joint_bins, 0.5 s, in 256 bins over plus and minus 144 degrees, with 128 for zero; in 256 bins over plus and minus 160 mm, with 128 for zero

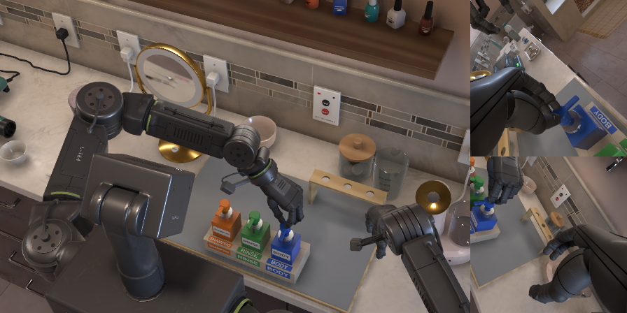R joints 141 90 -124 136 91 -66 18, 392 -271 1135, 1 1 -100, 87 50 1, 46, tips 12 10 104, 20 68 105, 5 69 106, -8 34 55, -18 33 50. L joints 100 24 -106 104 112 -38 -25, 425 -68 1039, 0 -5 -100, 8 100 -5, 3, tips 12 -31 104, 20 -47 105, 5 -46 104, -8 -34 56, -18 -33 50. Torso joints 777. Base. Camera -331 -415 2192, 57 34 -75, 46 -89 -6

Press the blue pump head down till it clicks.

128 128 128 128 128 128 128 146 128 128 128 128 128 128 128 128 128 128 128 128 128 128 128 127 128 128 128 128 128 128 11 129 127 128 128 128 128 128 127 129 128 128 128 128 128 128 128 128 128 128
